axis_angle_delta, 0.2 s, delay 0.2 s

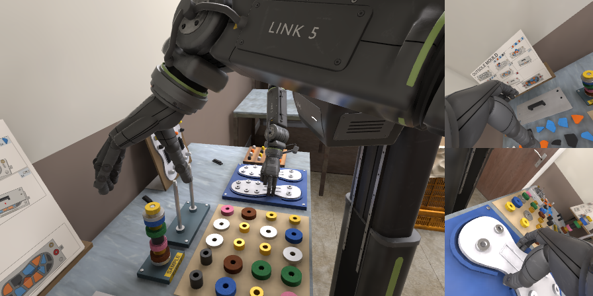R 146 -236 31, 8 -2 -100, 30 95 0, 54, tips 13 7 105, 20 74 106, 5 75 105, -9 34 54, -17 33 48. L 431 299 397, 0 0 -100, -100 0 0, 81, tips 13 10 103, 18 -89 104, 3 -90 105, -11 -90 102, -24 -88 86. Base. Camera 337 612 572, -1 -92 -40, -100 3 -3

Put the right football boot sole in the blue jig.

right position: 0.0 0.1 4.2; rotation: -0.97 -0.23 0.08 0.1; gripper: 7.0; thumb: 0.0 -1.0 0.0; index: 0.0 0.6 0.0; middle: 0.0 0.5 0.1; ring: 0.0 0.0 0.2; little: 0.0 0.0 0.1
left position: 0.0 0.1 0.0
